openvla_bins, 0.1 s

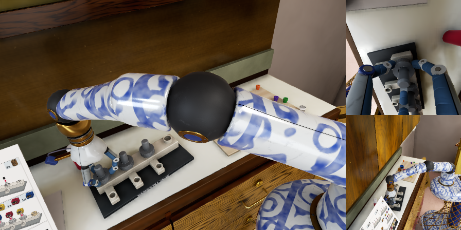R -211 175 624, 10 78 62, 12 -63 77, 40, tips 0 -27 146, 25 14 146, -24 15 146. Base. Camera 562, -9 -78 -62

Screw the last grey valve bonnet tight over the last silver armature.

128 128 128 130 148 145 45 128 128 128 127 129 128 127 127 128 128 128 128
